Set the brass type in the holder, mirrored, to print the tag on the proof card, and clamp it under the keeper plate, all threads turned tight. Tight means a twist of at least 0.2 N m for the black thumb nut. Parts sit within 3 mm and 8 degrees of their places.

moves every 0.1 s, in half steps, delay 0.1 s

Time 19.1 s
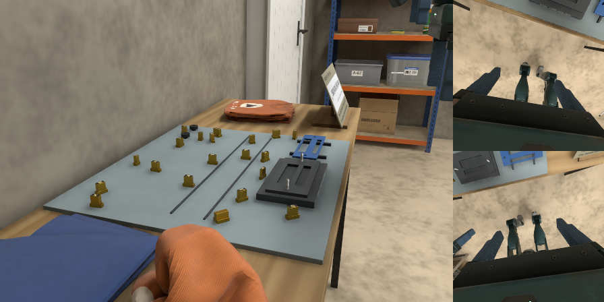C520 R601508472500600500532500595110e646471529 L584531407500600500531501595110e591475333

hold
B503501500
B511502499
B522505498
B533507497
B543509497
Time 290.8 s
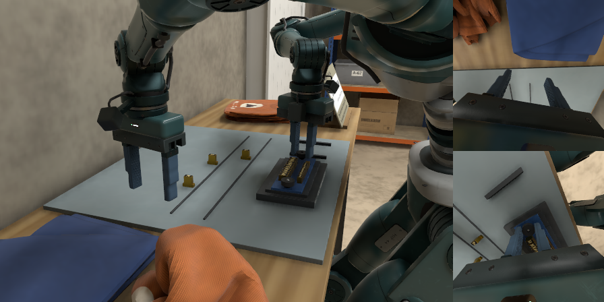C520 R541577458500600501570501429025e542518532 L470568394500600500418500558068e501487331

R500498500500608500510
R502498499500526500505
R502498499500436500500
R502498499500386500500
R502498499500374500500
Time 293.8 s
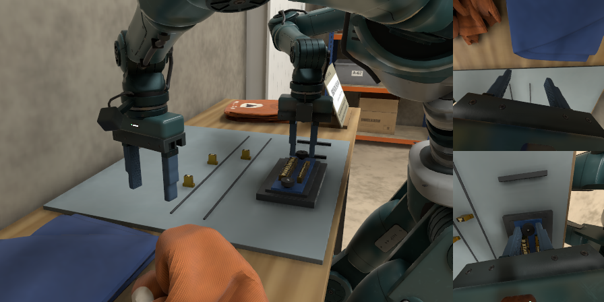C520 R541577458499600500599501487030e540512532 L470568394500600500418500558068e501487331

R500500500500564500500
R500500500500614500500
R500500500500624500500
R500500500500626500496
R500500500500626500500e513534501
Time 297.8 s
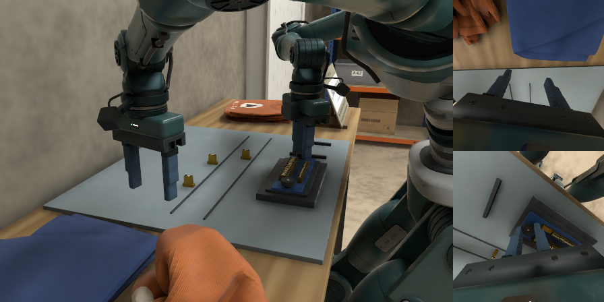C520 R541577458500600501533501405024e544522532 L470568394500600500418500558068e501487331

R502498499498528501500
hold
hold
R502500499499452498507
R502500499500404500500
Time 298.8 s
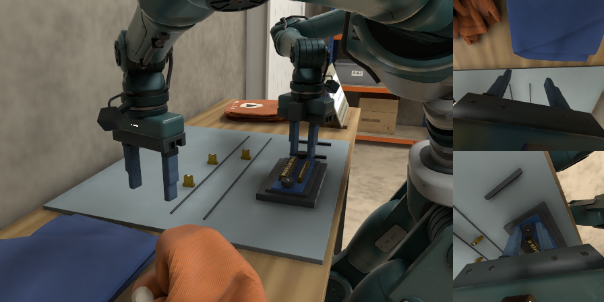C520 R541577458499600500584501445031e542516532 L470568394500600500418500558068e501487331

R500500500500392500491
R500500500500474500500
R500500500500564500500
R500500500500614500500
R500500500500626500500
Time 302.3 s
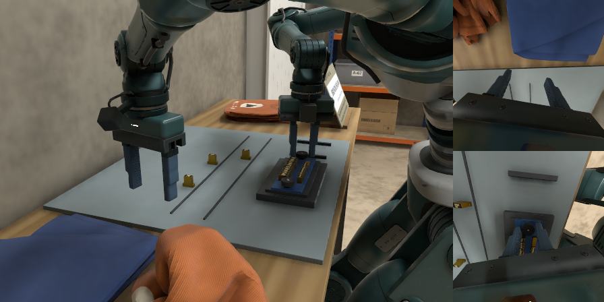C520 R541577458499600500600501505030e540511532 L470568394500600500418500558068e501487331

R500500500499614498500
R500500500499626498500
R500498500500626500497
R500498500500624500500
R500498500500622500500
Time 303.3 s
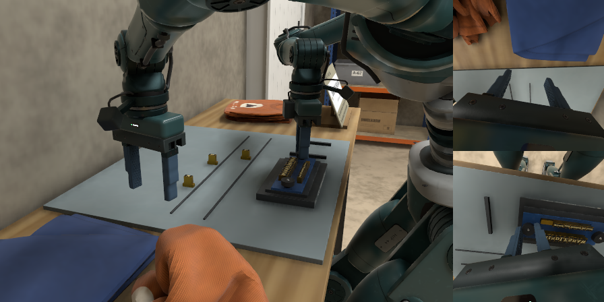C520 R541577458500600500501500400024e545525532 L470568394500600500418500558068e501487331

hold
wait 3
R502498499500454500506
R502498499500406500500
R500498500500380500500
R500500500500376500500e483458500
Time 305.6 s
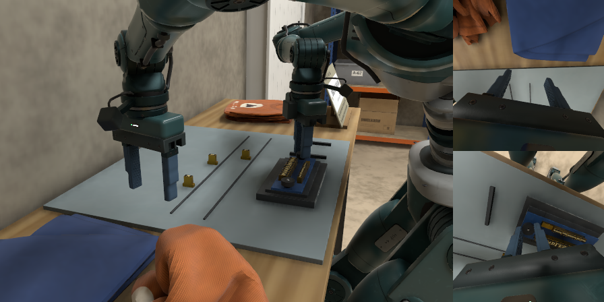C520 R541576458500600501521501402024e544523532 L470568394500600500418500558068e501487331

R502500499500530500507
R502500499499476498500
R500500500500416500500
R498500501500382500500
R500500500500374500500
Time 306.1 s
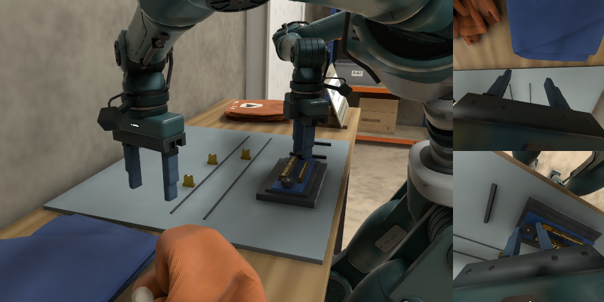C520 R541576458499600500542501409031e544521532 L470568394500600500418500558068e501487331

R499498498500374500500
R500498500500374500500
R500500500500376500500e486460497
R500500500500392500491
R500500500500474500500
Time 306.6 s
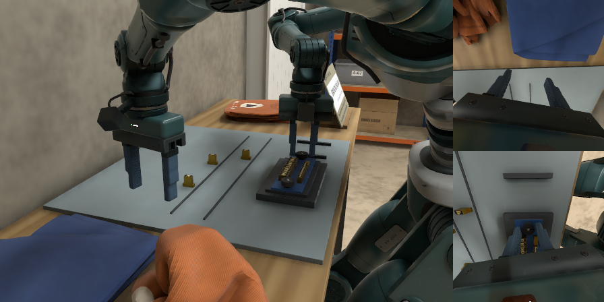C520 R541576458499600500600501497031e540512532 L470568394500600500418500558068e501487331

R500500500500564500500
R500500500500614500500
R500500500500626500500
R500500500500626500500
R500500500500620500500
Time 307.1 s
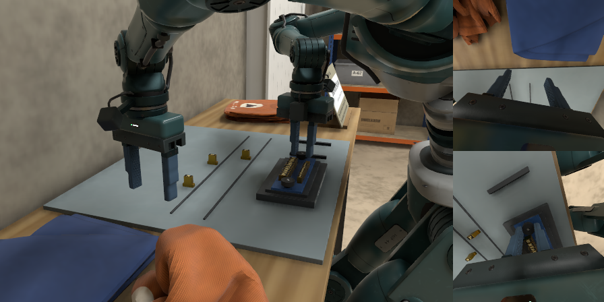C520 R541576458499600501577501437024e541516532 L470568394500600500418500558068e501487331

R502500499500592500500e510524503
R502500499500562500500
R502500499500546500500
R502500499499542498500
R502500499499540498500
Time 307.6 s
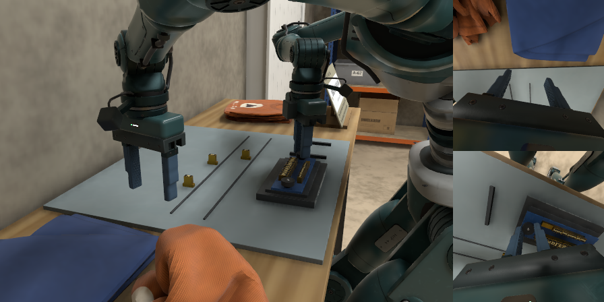C520 R541576458499600501521501402024e544522532 L470568394500600500418500558068e501487331

R502500499500530500507
R502500499500474500500
R500500500500414500500
R500500500500382500500
R499500498498376501500e485458501
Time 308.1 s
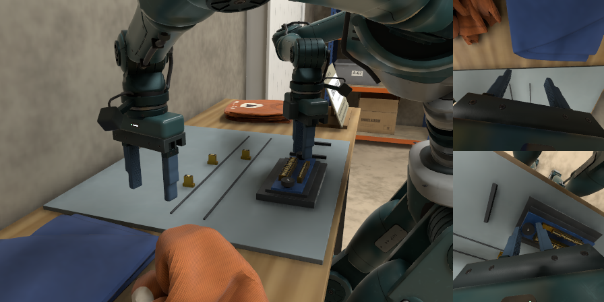C520 R541576458500600501542501409031e543522532 L470568394500600500418500558068e501487331

R500500500498374501500
R500500500500374500500
R500500500500376500500
R500500500500392500491
R500498500500474500500
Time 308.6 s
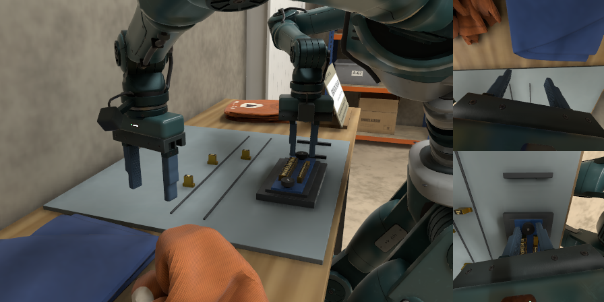C520 R541576458499600500600501497030e540512532 L470568394500600500418500558068e501487331

R500500500500564500500
R500500500500614500500e510530503
R500498500500624500500
R500498500500626500500
R500498500500626500500
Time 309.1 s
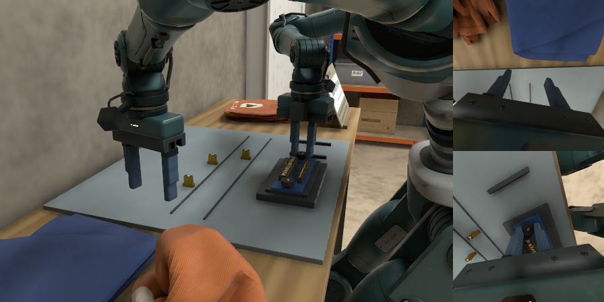C520 R541576458499600500578501437024e541515532 L470568394500600500418500558068e501487331

R502498499500624500500
R502498499500614500500
R502498499499572498500e507516502
R502498499499528498500
hold
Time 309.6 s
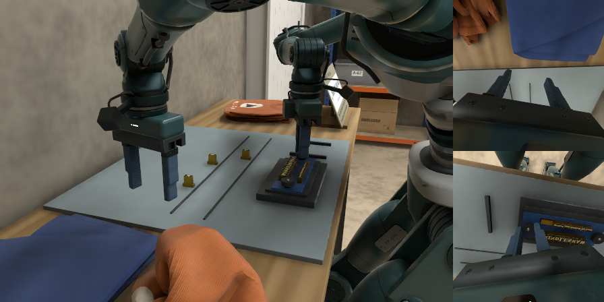C520 R541576458500600501501501400024e545524532 L470568394500600500418500558068e501487331

R502498499500500500500
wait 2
R502498499500452500507
R502498499500404500500
R500500500500380500500
R500502500500378500500
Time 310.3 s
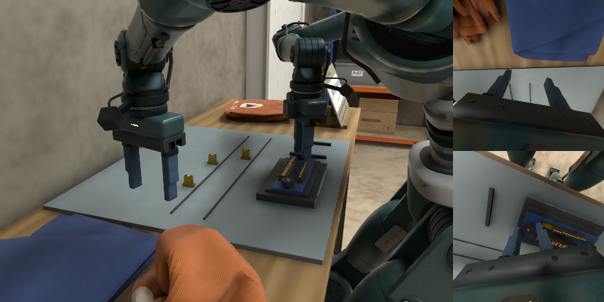C520 R541576458500600501532501405031e543521532 L470568394500600500418500558068e501487331

R500500500500376500500
R500498500500374500500e487460499
R500500500500374500500
R498500501500392500491
R500500500500474500500
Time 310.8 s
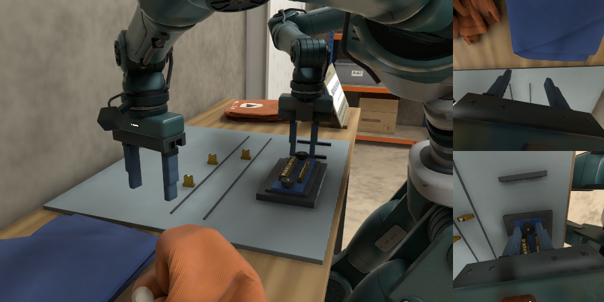C520 R541576458499600500599501487031e540512532 L470568394500600500418500558068e501487331

R500500500499564498500
R500500500499614498500e510530505
R500500500500626500500
R500500500500626500500
R500500500500626500500
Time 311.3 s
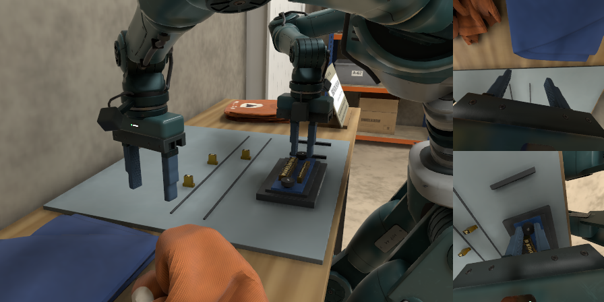C520 R541576458500600500584501446024e541515532 L470568394500600500418500558068e501487331

R500500500500624500500
R502500499500608500507
R502500499500526500500
R500500500500436500500
R500500500500386500500e483456500
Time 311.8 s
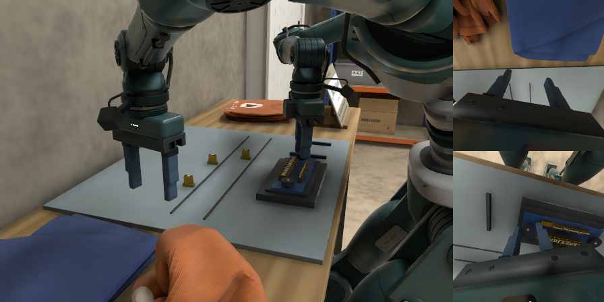C520 R541576458500600500515501401031e544523532 L470568394500600500418500558068e501487331

R500500500500376500500
R500500500500374500500
R500500500500374500500
R499500498500376500500
R500500500500392500491
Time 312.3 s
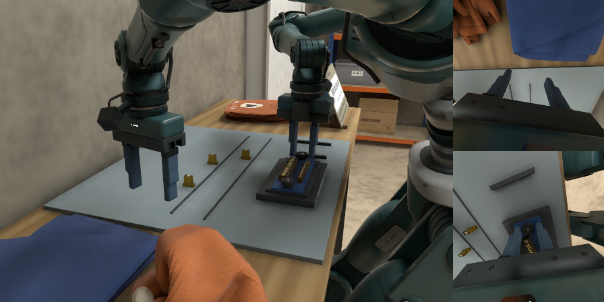C520 R541576458499600500594501465031e540513532 L470568394500600500418500558068e501487331

R500500500500474500500
R500500500500564500500
R500498500500614500500e510530503
R500498500500624500500
R500498500498626501500
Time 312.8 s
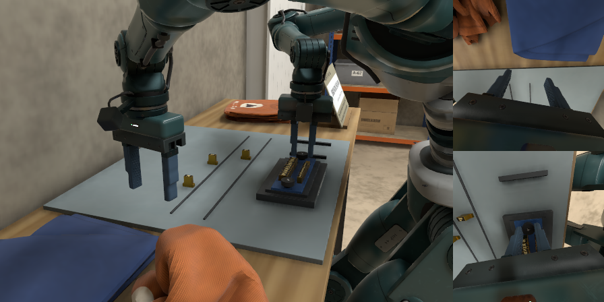C520 R541576458499600501594501466024e540514532 L470568394500600500418500558068e501487331

R500498500498620501500
R502498499499592498500
R502498499499562498500
R502498499500546500500
R502498499500542500500e502506499
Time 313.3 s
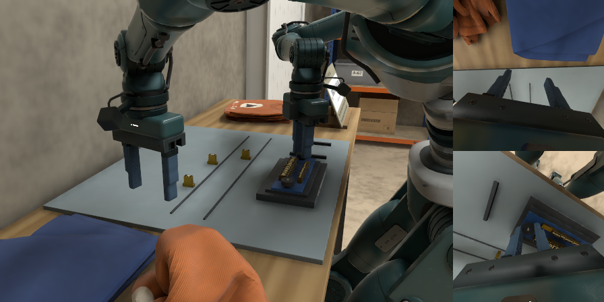C520 R541576458500600500532500405025e544522532 L470568394500600500418500558068e501487331

R502498499500542500500
R502498499499536498506
R502498499500508500500
R500500500500478500500
R500502500500462500500
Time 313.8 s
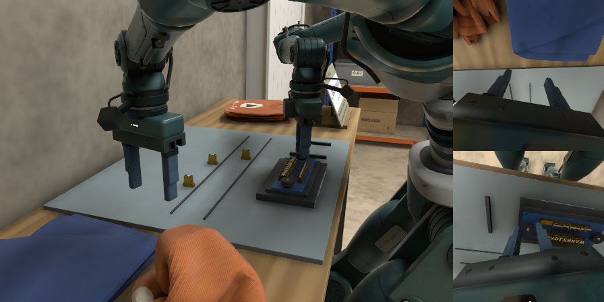C520 R541576458500600501504501400031e544523532 L470568394500600500418500558068e501487331

R498500501500458500500
R500500500500458500500
R500500500500454500500
R500500500500426500500
R499500498500396500500
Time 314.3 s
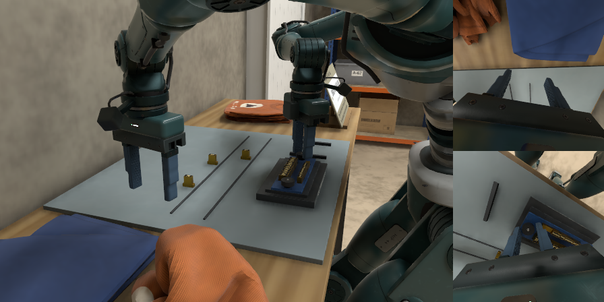C520 R541576458500600501540501408031e543520532 L470568394500600500418500558068e501487331

R499500498500378500500
R500500500500376500500e486460497
R501500502500376500500
R500500500500392500491
R500500500500474500500
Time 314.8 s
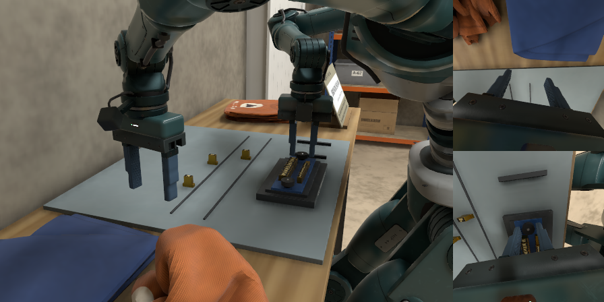C520 R541576458499600500599501486031e540511532 L470568394500600500418500558068e501487331

R500500500500564500500
R500500500500614500500
R500500500499620498500e512532504
R500500500500480500505
hold
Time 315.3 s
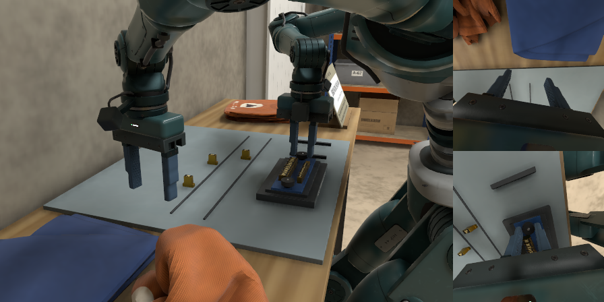C520 R541576458500600500585501447026e541515532 L470568394500600500418500558068e501487331

hold
hold
hold
R500502500500500500492
R500502500499508498500
R500502500497544499500
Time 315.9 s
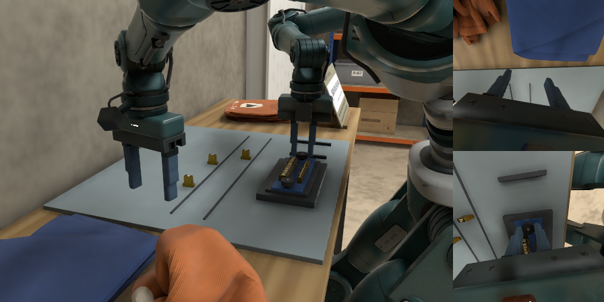C520 R541576458499600500597501475024e540513532 L470568394500600500418500558068e501487331

R500502500500582500500
R501502502500592500500
R500502500500580500504
R502502499500548500500
R502502499500520500500
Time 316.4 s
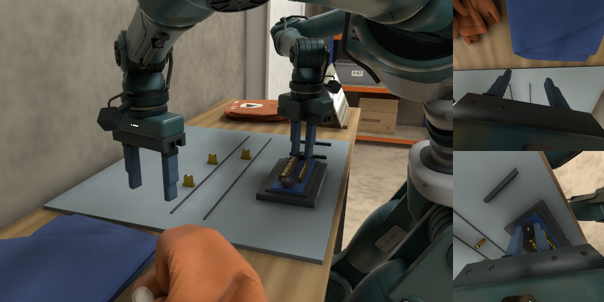C520 R541576458499600500567500426023e542518533 L470568394500600500418500558068e501487331

hold
hold
hold
hold
R502502499499526498500
R502502499499550498500
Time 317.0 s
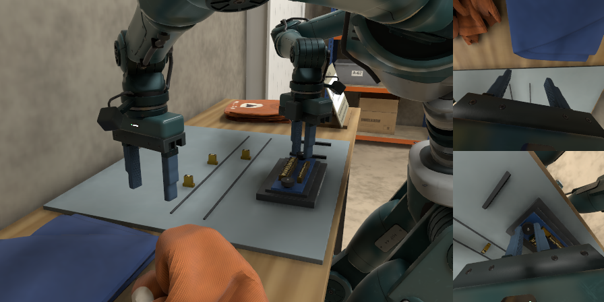C520 R541576458499600500560501420023e543519532 L470568394500600500418500558068e501487331

R502502499499556498500
R502502499500546500500
R502502499500528500500
hold
hold
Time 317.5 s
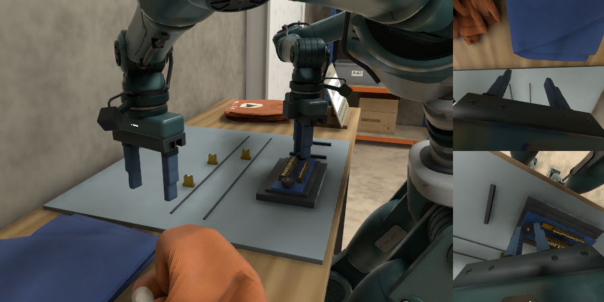C520 R541576458499600500527501404023e544522532 L470568394500600500418500558068e501487331

R502502499499518498500
R502502499499534498500
R502502499499538498500
R502502499500532500500
R502502499500520500500
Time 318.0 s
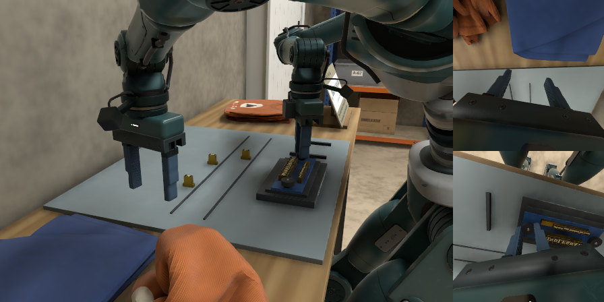C520 R541576458500600500508500400023e545524532 L470568394500600500418500558068e501487331

R502502499500510500500
hold
hold
R502502499499502498510
R502502499499502498508
